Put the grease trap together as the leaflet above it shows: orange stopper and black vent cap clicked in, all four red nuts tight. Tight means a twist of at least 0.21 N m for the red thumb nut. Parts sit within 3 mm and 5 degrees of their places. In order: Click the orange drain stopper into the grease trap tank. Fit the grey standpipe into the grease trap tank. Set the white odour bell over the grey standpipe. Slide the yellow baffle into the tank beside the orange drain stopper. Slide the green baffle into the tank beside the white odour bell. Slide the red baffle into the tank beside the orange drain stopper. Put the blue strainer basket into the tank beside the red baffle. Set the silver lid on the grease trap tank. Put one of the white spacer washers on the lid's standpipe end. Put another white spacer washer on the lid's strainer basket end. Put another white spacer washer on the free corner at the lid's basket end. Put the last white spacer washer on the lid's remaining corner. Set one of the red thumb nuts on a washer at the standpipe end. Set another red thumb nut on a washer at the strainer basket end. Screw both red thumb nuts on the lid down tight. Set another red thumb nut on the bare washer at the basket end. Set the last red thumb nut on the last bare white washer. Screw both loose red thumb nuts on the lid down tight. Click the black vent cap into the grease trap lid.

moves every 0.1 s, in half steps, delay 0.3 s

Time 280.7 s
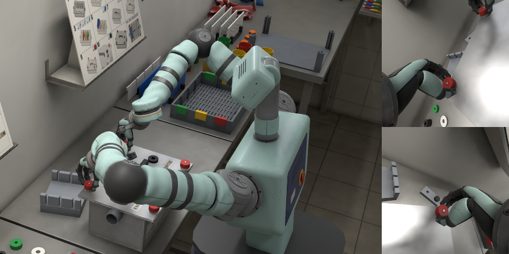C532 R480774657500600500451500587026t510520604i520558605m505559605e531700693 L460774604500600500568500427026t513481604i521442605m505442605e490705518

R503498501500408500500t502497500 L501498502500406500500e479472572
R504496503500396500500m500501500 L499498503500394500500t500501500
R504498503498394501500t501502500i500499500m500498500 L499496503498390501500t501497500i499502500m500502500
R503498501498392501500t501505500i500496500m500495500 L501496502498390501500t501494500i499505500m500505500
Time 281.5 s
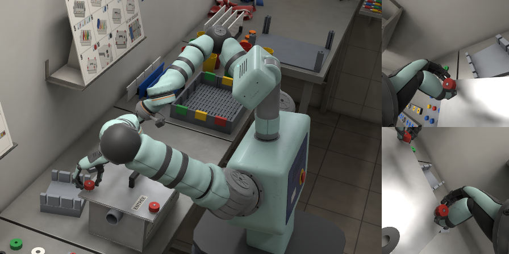C532 R480775657501600501401501484029t513519604i520560605m505560605e545705715 L459774604500600501592499540028t513481605i520441605m505441605e485698543

Rt499499500i500496500m500497500 Lt501493499i500503499m500503499
R502496499500500500500i500496500m500500499 Lt501485497i499505498m500506497
Ri500496500 Lt502478494i498508497m500510496
R504498500500514500500t500504500i499500500m500497499 L504496498500514500500t501486496i499506498m500507497
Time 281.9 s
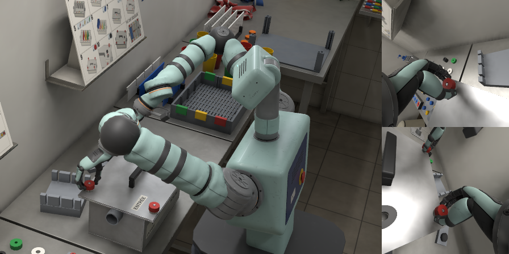C532 R480774657500600500407500463025t513518604i520555605m505555606e549708719 L459774604500600500580500560025t513482605i520446606m505443606e484698551

R504498498500552500500t500512498i499496499m500493498 L504496498500552500500t501487497
R503498496502584499500t501516496i498493497m500491497 L504496498500584500500t500488497
R503498496502594499500t501517495i499491497m500490496 L503496496500594500500t500487497i499507498
R504496498500596500500t502517495m500489496 L504496498500594500500t500485496i498508498m499508497
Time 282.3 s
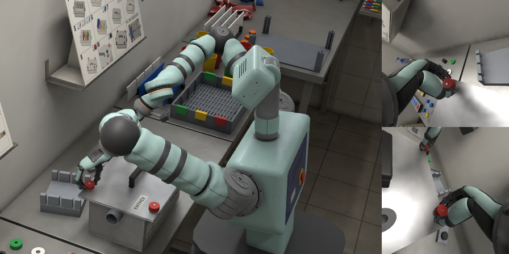C532 R480774657500600499402500480023t513519604i520555605m505555605e547706717 L459775604500600500590500544022t514479604i520445605m506443605e484697547

R504496498501596502500t502518495i499491498 L504496498500596500500t499482495i498509497m499509497
R504496498501596502500t501511498i499495499m499493498 L505496497502596499500t499489497i499505498m500505498
R504496498502596499500t500502500i499499500m500499500 L505496497502596499500t500498500i500501500m501501500
R504496498502580499500t500499500i499501500m500501500 L504496498502580499500t500502500i501500500m501499500
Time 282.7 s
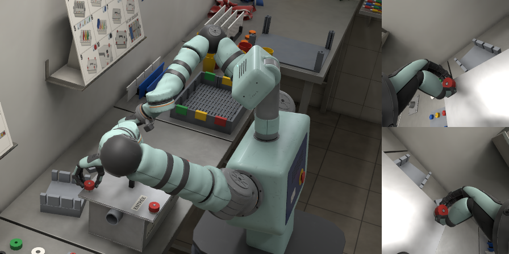C532 R480775657500600499414500550021t512521604i521554605m506555605e538701704 L460775604500600499596500473021t514478604i520445605m505444605e487701529

R505498497500540500500t501499500i500502500m500501500 L502496499503540501500t500503500i500499500m500499500
R506498499500502500500t501498500i500502500m500501500 L503496501500502500500t499503500i500499500m500498500
R505498502500472500500t500497500i500502500m500501499 L505496502500472500500t499503500i500498500m500498500
R505498502500446500500t500497500i500504500m500502499 L504496503500444500500t500503500i500497500m500496500
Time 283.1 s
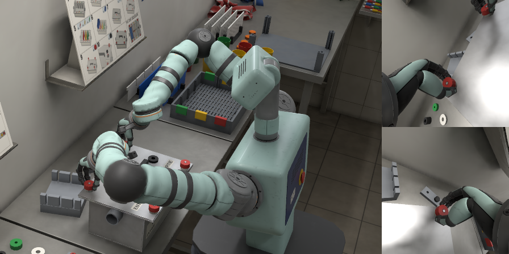C532 R480774657500600500451500587024t512520604i520555605m506558606e532700693 L460775603500600500569500428024t515480604i521443605m506442605e490704519

R503498501500418500500i500504499 L501498502500416500500i500497500e480478560
R501498502499398498500i500502500 L498498501500398500500m500498499
R501498502499392498500 L499496503498392501500t499501500i500498500
R503498501500392500500t501505500i499496500m500496500 L501496502498390501500t498495500i499506500m500505500
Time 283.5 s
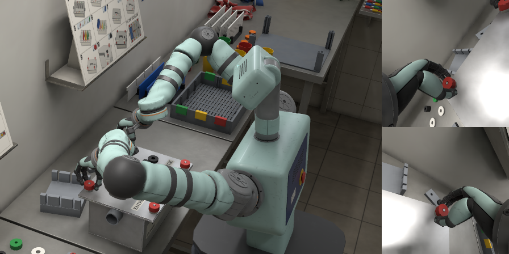C532 R480774657500600500428500569030t512517604i521559605m505560605e534700696 L460774603500600500587500451031t514483604i521440605m506439605e489704521

R505498502498392501500i499495500m500495500 L503496501498390501500i499506500m500504501
R503496501498408501500t500505500i500495500m500495500 L502498499498408501500t499495500i499506500m500504501
R500494500498452501500t500499500i500498500m500501500 L502498499498452501500t500501500i500506500m500505500
R500496496498486501500t500506499i500497499m500497499 Lt501501500i500504500m500506500
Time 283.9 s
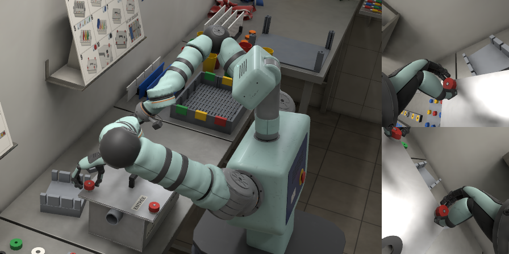C532 R480775657501600501400501494028t512519604i520559605m505559605e544704712 L459774604500600501595500531029t513482604i520441606m506440605e485699540

R502496495t501514497i499493498m500494498 Lt501498499i500502499m500502499
Rt501517495m500493497 Lt501489498i499505498m499504498
R502496499500516500500t502518495i499494498m500493497 L504496500500516500500t501481495i498508497m499507496
R502496499500556500500t503519494i499493498m499492497 L502496499500552500500t501478494i498510497m499509496
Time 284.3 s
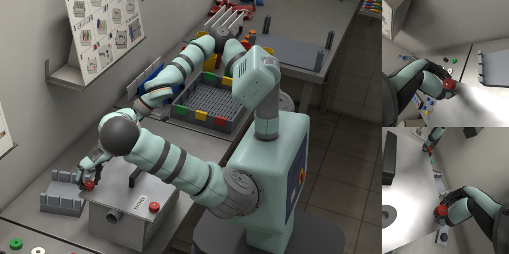C532 R480775657500600500407500463024t512520605i520556605m505557605e549707719 L459774604499600500580501560024t513482605i520446606m506444606e484698551

R502496499500588500500t502515496i499494498m499494498 L504496498500584500500t501480494
R501496497500598500500t502515496i499492498 L503496496502596499500i499511496
R499496498500600500500t502517495i498491498m500493498 L503498496501598497500
R499496498500600500500t503518494m500492497 L504498498500598500500t500481494
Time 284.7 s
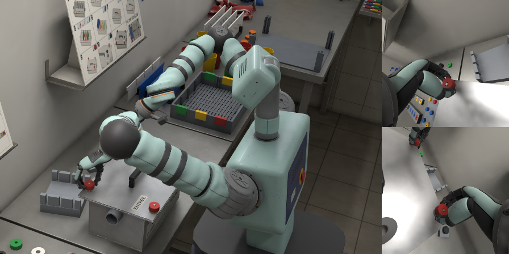C532 R480775657500600500400500491022t513522604i520556605m505557605e547706717 L459775604500600500593501536021t513479604i520446605m505444605e484698547

R502496499503600501500t502511497i499495498m500495498 L504496498500598500500t500488497i499507498m500506498
R502496499502600499500t500502500i500499500m500499500 L503496496500598500500t500498500i499501500m500501500e523520432
R502496499502584499500t500499500i501501500m500501500 L503496496503582501500t500501500i499499500m500499500
R504496498502544499500t501499500i500502500m500502500 L502496499503542501500t500502500i499499500m500499500
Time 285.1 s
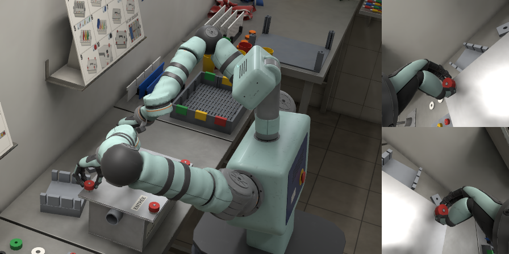C532 R480775657500600499422501562022t512522604i520556605m505556605e537701703 L460775604500600499593500463020t513478604i521446605m505444605e487701528

R504496500500502500500t501499500i500503500m500502500 L502498499502502499500t499502500i500499500m500498500
R504496503500470500500t501498500i500503500m500502500 L503498501499472498500t499503500i500498500m500498500
R503498501500442500500t501497500i500504500m500503500 L503496501499444498500t499505500i500493500m500495500
R503498501500414500500i500502500 L501496502500414500500t499503500
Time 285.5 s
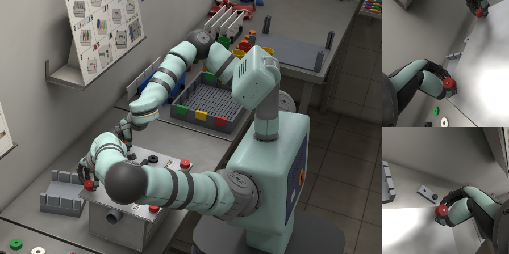C532 R480774657500600500457500590027t512520604i520558605m505559605e531700691 L460775603500600500568501427026t515481604i520443606m505442605e490705518

R503498501499394498500t500498500 L501498502498396501500i499495499e476472587
R504498503499386498500i500501500 L502496504498390501500t499500500i500499500
R505498504498386501500t500505500i500496500m501495500 L500496504498388501500t499494500i500505500m500505500
R504498503498386501500i500495500 L501498502498388501500i500505500
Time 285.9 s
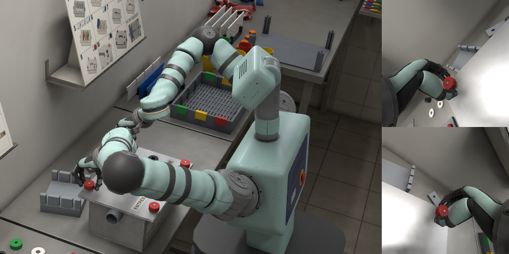C532 R480775656501600500413500549032t512517604i520561605m505562605e538701703 L460775603501600500597499477035t513484605i520437605m505438605e487701529

R502496499498404501500m500495500 L502496499498406501500i500506500m500505500
R499494498496448502500t500501500i500495500m500495500 L503496496498450501500t501500500i500506500m500505500
Ri499499500m500499500 Lt501501500i500505500m501500500
Rt500510498i499496499m500497499 L503498496500498500500i500506500
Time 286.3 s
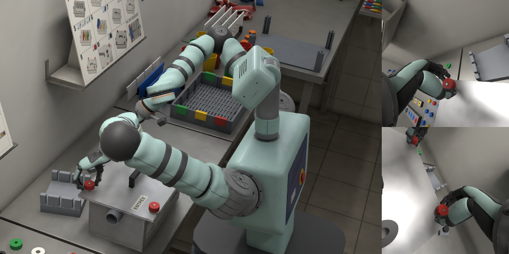C532 R480775657500600500405500469025t513520604i520558605m506558605e548707718 L459774604500600500584500554027t512481605i520441605m505442605e484698549

Rt501519495i499494498m500494497 Lt501493499i499502499m500503499
Rt501523493i499492497m500492496 Lt501485497i499505498m499507498
R502496499500516500500 L502498499500516500500t501488497i499504498m499506498
R502498499502556499500i499491498m499491497 L502498499500554500500t501488497i499506498
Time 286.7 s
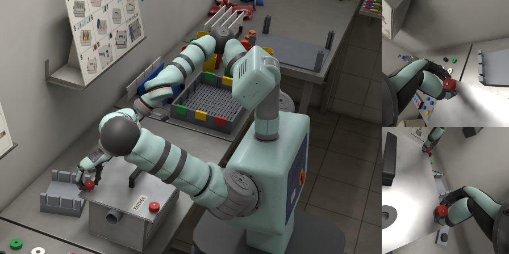C532 R480775657500600499407500463023t513520605i520555605m505556605e549708719 L459774604500600500580500560025t512482605i520445606m506443605e484698551

R501498497502588499500t501519494i499492498m499491497 L504498498500584500500t502487497i499507498m500506498
R501496497500598500500t500514497i499493499m499493498 L504496498500596500500t502486497i499508498m500507498
R500496500500600500500t501516495i498493498m500492497 L504496498500596500500t501484496i499509498
R500498500502602499500t502518495i498492498m500491497 L504498500500596500500t500482495i499510497m500508497
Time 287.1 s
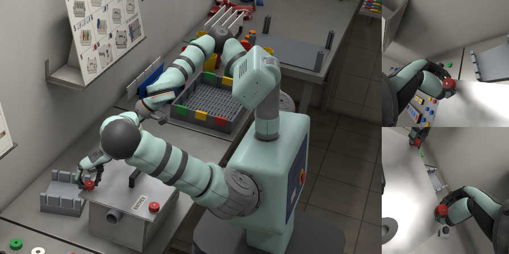C532 R480775657501600500400501500021t513522604i520555605m505557605e545705714 L460775604500600500596500527022t513479604i520444605m505444605e485698543

R503498501502602499500t501512497i499496499m500495498 L504498500502598499500t500489497i499506498m500505498
R504496500501600502500t500502500i501500500m500499500 L504498500502598499500t500499500i500501500m500501500
R504496500502584499500t500499500i501501500m500501500 L504496500500582500500t501501500i500499500m500499500
R504498500502544499500t501499500i500502500m500501500 L504496500502542499500t500502500i500499500m500499500
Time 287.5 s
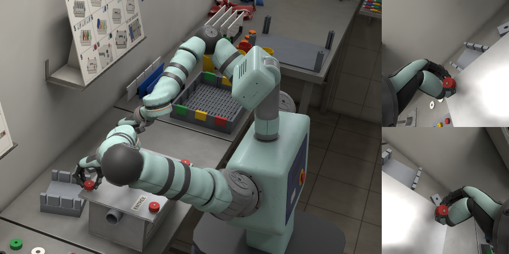C532 R480775657500600499429501570022t512521604i520555605m506557605e535700698 L460775604500600500589500454022t513478604i521444605m505444605e488703524

R505498502500502500500t501498500i500502500m499502500 L504498500502502499500t500503500i500499500m500498500
R505496502500470500500t501497500i500503500m499502500 L504496503500470500500t500503500i499498500m500498500
R505496502500442500500t501495500i500505500m500504500 L504496503500444500500t500504500i499495500m500495500e488484538
R503498501500412500500m500503500 L502498504500416500500
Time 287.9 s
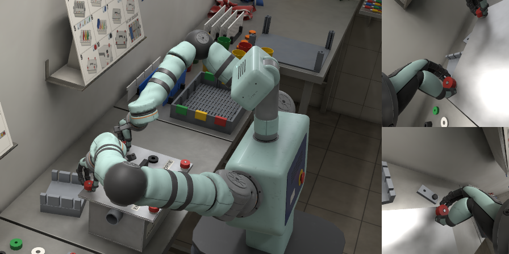C532 R480775657500600500458500591026t512520604i521557605m506559605e530700691 L460775603500600500568500427026t513481604i521441606m505442606e490705518

R503498501500392500500t500498500 L501498502498396501500i500497500
R502498504499386498500 L499496503498388501500m501499500
R502498504497384499500t500506500i499495500m500495500 L499496503498388501500t499494500i500506500m501505500
R503498501497384499500 L500498500498388501500
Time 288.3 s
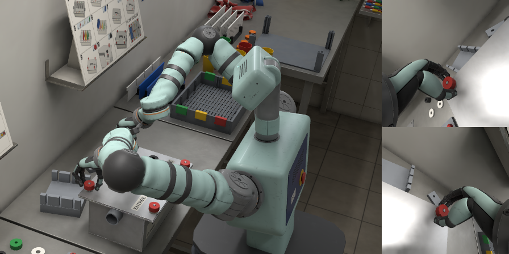C532 R480775656500600501413500549034t512516604i521562605m505563606e538700703 L460775603500600500597500478034t513484604i520437606m505437606e487701529

R503496501498404501500t500506500m500494500 L502496499498406501500i500506500m500506500
R500496500497448504500t500505500i500495500m500494500 L504496498498450501500t500501500i500507500m500506500
R500496496t500502499i500498499m500498499 L503498496500486500500i500506500m500503500
Rt500511497i499495499m500496498 Lt501497499i500502499m500503499
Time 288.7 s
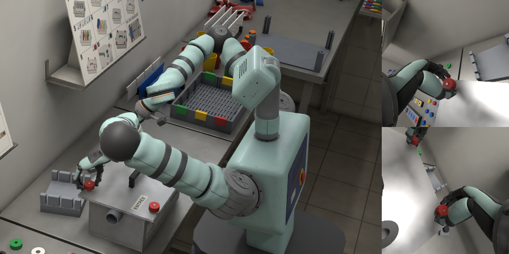C532 R480775657501600500405501469025t513520605i520558605m505559606e548706717 L459775604500600500584500555026t512480605i520442606m506442606e484698549

Rt501519494i499493498m500494497 Lt502488498i499505498m499506498
R502498499500516500500t501514496i499496499m500497498 L504498500500514500500t502481495i498508497m499509496
R502498499501554497500t501515496i500496499m500496498 L504498500500550500500t502479494i498511497m499510496
R500496500501586497500i499495498m500495498 L504498498500580500500i498512496m500511495
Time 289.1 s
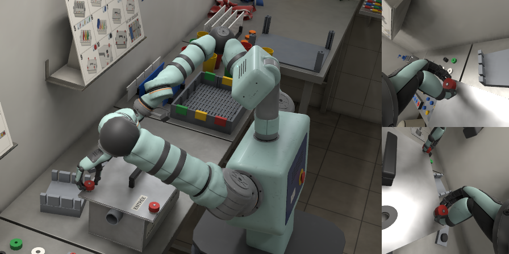C532 R480775657500600500407500463022t512521604i520555605m505556605e549707719 L459775604500600500580500560024t512481604i520445606m506443606e484698551

R499496498501598502500m500494498 L503496496500592500500
R500496500501600502500t501508498i499496499m500496499 L504496498500592500500t500488497i499507498m500507498
R500496500500600500500t501502500i500500501m500499500 L504498498500592500500t499498500i500501500m500501500
R502496499500584500500t501500500i500501501m500501500 L504496498500578500500t499500500i500499500m499499500
